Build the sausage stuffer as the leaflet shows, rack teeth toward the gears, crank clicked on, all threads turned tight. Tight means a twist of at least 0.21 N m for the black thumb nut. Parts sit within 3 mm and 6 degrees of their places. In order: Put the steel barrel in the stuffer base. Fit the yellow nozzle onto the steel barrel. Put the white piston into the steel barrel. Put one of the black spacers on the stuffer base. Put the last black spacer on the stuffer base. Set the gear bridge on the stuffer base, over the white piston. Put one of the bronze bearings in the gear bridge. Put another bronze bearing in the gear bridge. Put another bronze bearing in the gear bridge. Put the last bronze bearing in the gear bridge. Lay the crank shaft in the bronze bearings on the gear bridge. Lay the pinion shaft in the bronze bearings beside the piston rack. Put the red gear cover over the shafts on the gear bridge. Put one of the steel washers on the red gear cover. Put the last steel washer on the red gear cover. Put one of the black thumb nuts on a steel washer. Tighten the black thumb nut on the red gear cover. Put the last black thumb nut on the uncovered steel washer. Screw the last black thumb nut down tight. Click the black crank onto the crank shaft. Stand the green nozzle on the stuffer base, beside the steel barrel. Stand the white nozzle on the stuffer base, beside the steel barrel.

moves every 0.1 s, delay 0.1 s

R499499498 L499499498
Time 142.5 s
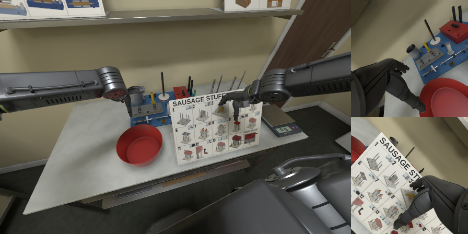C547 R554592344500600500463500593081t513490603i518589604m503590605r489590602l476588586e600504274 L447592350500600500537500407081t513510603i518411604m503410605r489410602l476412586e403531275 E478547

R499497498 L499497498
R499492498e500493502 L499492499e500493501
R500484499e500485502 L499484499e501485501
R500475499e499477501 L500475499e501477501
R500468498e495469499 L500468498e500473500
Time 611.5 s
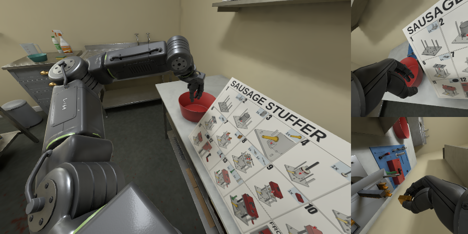C541 R675557274549585521463498593007t513529604i520549605m505549605r491535547l482535543e616541194 L518567358500600499435499424021t512477605i520444606m505444606r492466555l482467550e428537335 E541540

R526549462
R517547465
R510539470500500500500
R505525480
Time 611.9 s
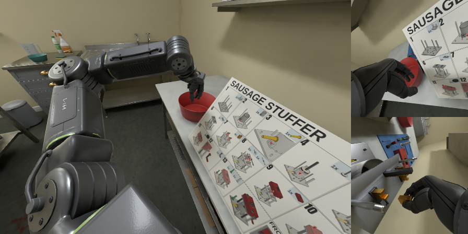C541 R684572262551585517470499596007t513529604i520549605m505549605r491535547l482535543e616548187 L518567358500600499435499424021t512477605i520444606m505444606r492466555l482467550e428537335 E541540

hold
R500504496
hold
hold
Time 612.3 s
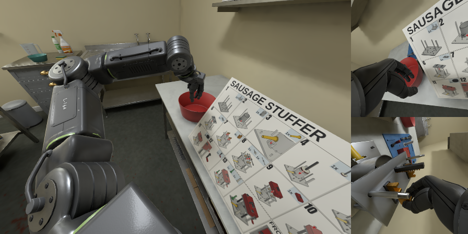C541 R685577259550585517470499595007t513529604i520549605m505549605r491535547l482535543e616551184 L518567358500600499435499424021t512477605i520444606m505444606r492466555l482467550e428537335 E541540

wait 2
R498499500
hold
R497499500
hold
R498498500
hold
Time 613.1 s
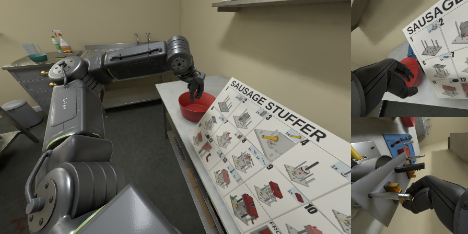C541 R685577259550585517470499595007t513529604i520549605m505549605r491535547l482535543e616551184 L518567358500600499435499424021t512477605i520444606m505444606r492466555l482467550e428537335 E541540

Rt500513496r500501500
hold
hold
hold
hold
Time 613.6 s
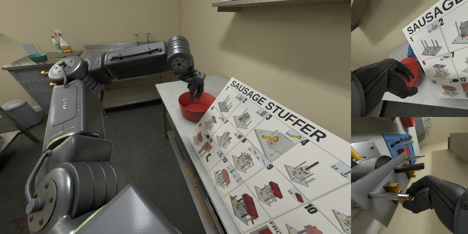C541 R685577259550585517470499595007t512529604i520549605m505549605r491536547l482535543e616551184 L518567358500600499435499424021t512477605i520444606m505444606r492466555l482467550e428537335 E541540

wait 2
R498500500498500498500
R497502501494500494500e498495498
R495504503490500490500
R494505504488500487500
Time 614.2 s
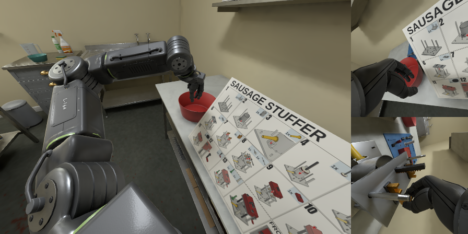C541 R685577259552584515470502595007t512529604i520549605m505549605r491536547l482535543e616551184 L518567358500600499435499424021t512477605i520444606m505444606r492466555l482467550e428537335 E541540

R494506504487500487500
R496505502490500490500
R497505501
R498504500t502513495i499493498
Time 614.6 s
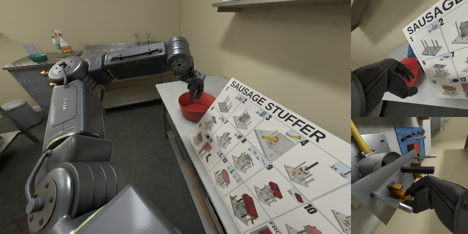C541 R684580260563578504471518594007t512529604i520549605m505550605r491536547l482535543e615549183 L518568358500600499435499424021t512477605i520444606m505444606r492466555l482467550e428537335 E541540

R498504499
R497502499
R496501500
R495500500501500501500
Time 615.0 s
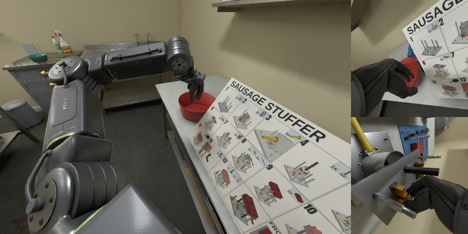C541 R683581260564576503472521594007t513529604i521549606m505550605r491536547l482535543e615550183 L518568358500600499435499424021t512477605i520444606m505444606r492466555l482467550e428537335 E541540

R495500500503500503500
R497500499507501506500
R499500497510501510500
R502501496512501512500
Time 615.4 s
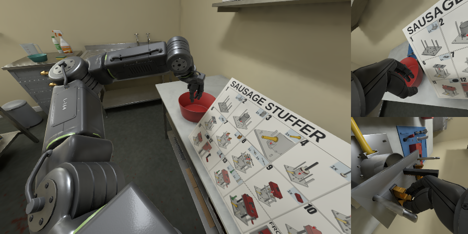C541 R682581260562578505471517594007t511529604i521548605m505550605r491536547l482535543e615550182 L518568358500600499435499424021t512477605i520444606m505444606r492466555l482467550e428538335 E541540

R503502495512501511500t505513496i498494498m499493497
R504503496509500509500
R504504496506500506500m500491496
R499499499500500500500
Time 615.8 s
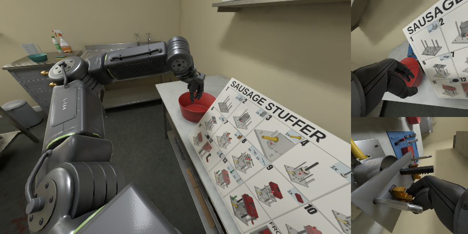C541 R683582260553584514471502596007t510530604i520549606m505551606r491536547l482535543e615552182 L518568358500600499435499424021t512477605i520444606m505444606r492466555l482467550e428538335 E541540

hold
hold
hold
Rt506512496i499493497
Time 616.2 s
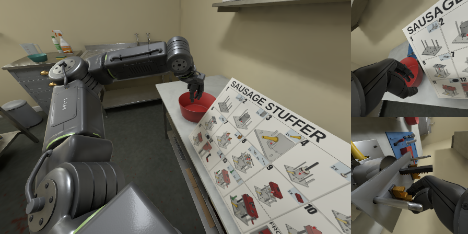C541 R683581260553584514471502596007t511530604i520549606m506551606r491536547l482535543e615552182 L518568358500600499435499424021t512477605i520444606m505444606r492466555l482467550e428538335 E541540

hold
hold
hold
hold
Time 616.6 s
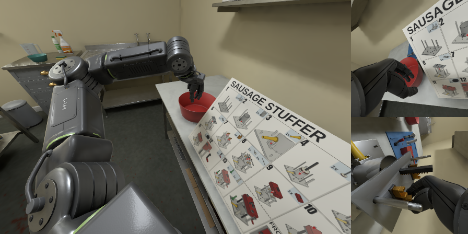C541 R683581260553584514471502596007t511530604i520549605m506551606r491536547l482535543e615552182 L518568358500600499435499424021t512477605i520444606m505444606r492466555l482467550e428537335 E541540

Rt507512496
hold
hold
hold
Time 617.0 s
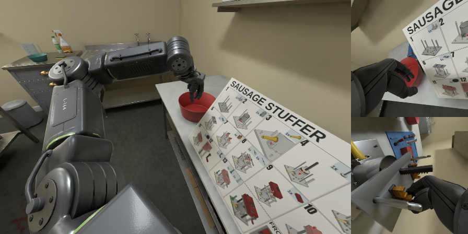C541 R683581260553584514471502596007t512530604i520549605m506551606r491536547l482535543e615552182 L518568358500600499435499424021t512477605i520444606m505444606r492466555l482467550e428537335 E541540

R499499499
R500499500501501503500
R502499502503502507500
R504499502505502508500
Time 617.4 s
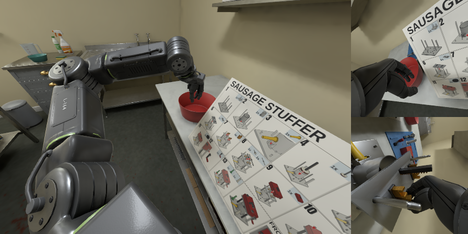C541 R683581260552584514472501596007t512530604i520549605m506550605r491536547l482535543e615552182 L518568358500600499435499424021t512477605i520444606m505444606r492466555l482467550e428538335 E541540

R503499503505501506500
R501500502508500502500
R500501499513499500500
R499502496516499498500
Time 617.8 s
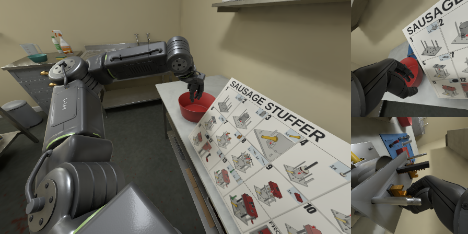C540 R684582261547586519473493596008t514528604i520548605m506549605r491536547l482535543e616552185 L518568358500600499435499424021t512477605i520444606m505444606r492466555l482467550e428537335 E541540

R498503495517500498500
R497503495514500498500
R499499500499500500500i499495499
hold
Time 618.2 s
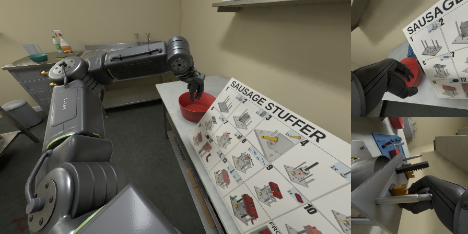C541 R684582260547582532472479594008t514528604i520547605m506549605r491536547l482535543e615556178 L518568358500600499435499424021t512477605i520444606m505444606r492466555l482467550e428537335 E541540

hold
hold
hold
R499499500501500499500t502514496
hold
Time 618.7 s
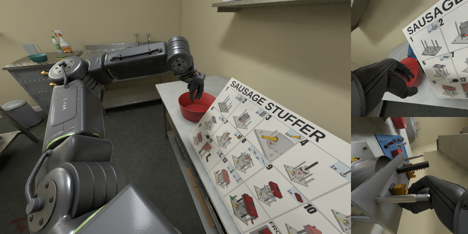C541 R685582260547583529472484595008t515528604i520548605m506549605r491536547l482535543e615555180 L518568358500600499435499424021t512477605i520444606m505444606r492466555l482467550e428537335 E541540

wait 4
Ri499495498
Rt501507498i499498499m499497498
Rt500499500i500501500m500501500
hold
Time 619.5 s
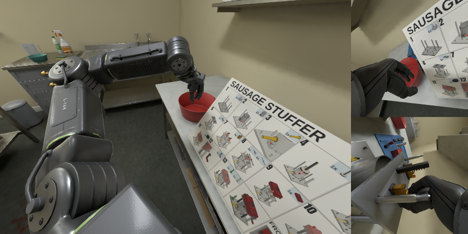C540 R685582260548583529472483594008t514528605i520548605m506549605r491536547l482535543e615555180 L518568358500600499435499424021t512477605i520444606m505444606r492466555l482467550e428538335 E541540

Rt500498500i500502500m500501500
Rt500498500i500502500m500502500
Rt500497500i500504500m500503500
Rt499496500i500506500m500505500r500499503l500500502
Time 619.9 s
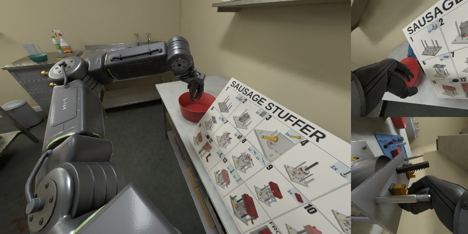C541 R685582260548583529472483594013t514525605i520550605m506551605r491536547l482535543e615555180 L518568358500600499435499424021t512477605i520444606m505444606r492466555l482467550e428537335 E541540

Rt499498500l500498504
Rr500497504l500499503
Rr500499504l501498504
Rr500500504
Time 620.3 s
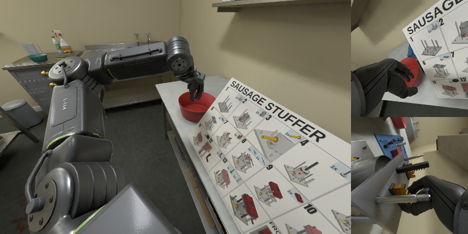C541 R685582260548583529472483594021t513522605i520556605m506556605r492534551l482534546e615555180 L518568358500600499435499424021t512477605i520444606m505444606r492466555l482467550e428537335 E541540

Rm499500500
Rr500500502l500500502
Rl500500501
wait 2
R498488499
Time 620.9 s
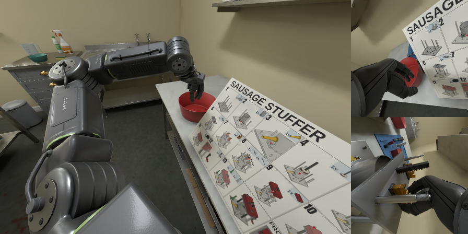C541 R685582260548583529472483594021t513522605i520556605m505556605r492534555l482533550e615555180 L518568358500600499435499424021t512477605i520444606m505444606r492466555l482467550e428537335 E541540

R498477499500500501500
R498468500t499500500
R498467500
R498475500
